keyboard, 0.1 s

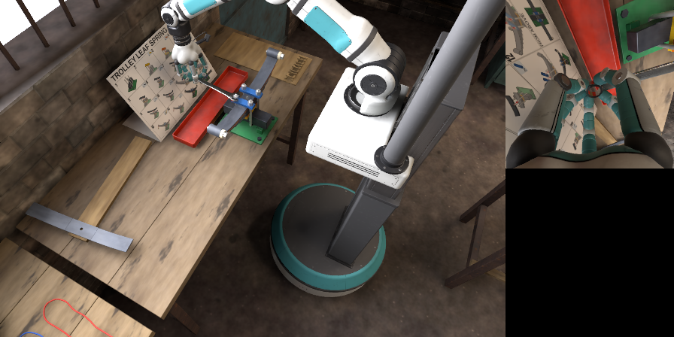R -228 913 984, 10 99 -10, -23 -8 -97, 18, tips 0 -15 145, 24 -9 145, 13 19 145, -9 9 144, -11 -6 145. Base. Camera 1923, 0 85 53, 100 0 0

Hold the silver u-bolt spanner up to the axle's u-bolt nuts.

> a5 s13 q4 x15
